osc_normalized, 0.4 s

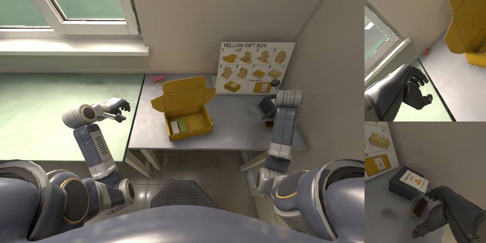R 470 -474 103, 17 3 -99, 18 -98 0, 96, tips 15 -9 124, 21 103 125, 4 103 125, -13 103 122, -28 102 104. L 469 279 127, 17 -3 -99, -97 17 -17, 32, tips 14 -24 124, 21 -70 125, 4 -71 125, -13 -71 122, -28 -73 109. Base. Head 0 58. Camera 101 -1 645, 53 0 -85, 0 -100 0

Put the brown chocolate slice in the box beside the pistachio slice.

[0.019, -0.222, -0.310, 0.007, -0.009, -0.239, -1.00, 0.000, 0.000, 0.000, 0.000, 0.000, 0.000, 0.000, 0.000, 0.000, 0.000, 0.000, 0.000, 0.000, 0.000, 0.000, 0.000, -0.002, 0.000, 0.000, 0.000, 0.000, 0.34, 0.000, 0.000, 0.000, 0.000, 0.000, 0.000, 0.000, 0.000, 0.000, 0.000, 0.000, 0.000, 0.000, 0.000, 0.000, 0.000, 0.000, 0.000, 0.000, 0.000]
